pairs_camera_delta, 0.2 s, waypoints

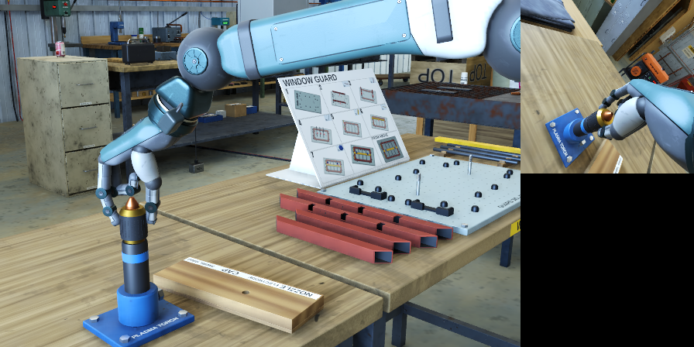R -173 55 804, 0 97 26, -93 -9 35, 15, tips 5 24 125, 25 64 126, 6 45 70. Camera 420, 0 -97 -25

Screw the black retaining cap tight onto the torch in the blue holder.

position x=+0 y=-1 z=-1 rotation rx=+0.1 ry=+0.2 rz=+0.0 grip=-12 thumb thumb_x=+12 thumb_y=+5 thumb_z=-2 index index_x=-10 index_y=-4 index_z=-2 middle middle_x=+0 middle_y=+0 middle_z=-1
